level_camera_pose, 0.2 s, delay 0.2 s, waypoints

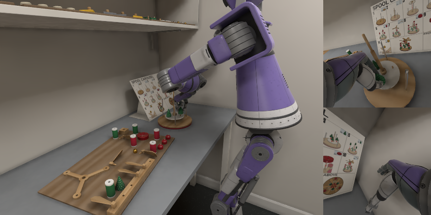R 184 329 1429, -5 91 42, -12 -42 90, 96, tips 15 -12 123, 21 106 124, 4 106 125, -13 107 122. L 100 403 1109, 1 98 21, 100 -1 -3, 10, tips 15 -28 124, 15 -62 126, 7 -45 63, -10 -42 56. Base. Camera 501, -1 33 94, 100 4 0
R546582607495591542488458590096t500500500i500500500m500500500r500500500 L525601527501598521600499497010t500500500i500500500m500500500r500500500 B500500500

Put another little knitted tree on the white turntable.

L525601527501598521600499497000t500490497i502509497
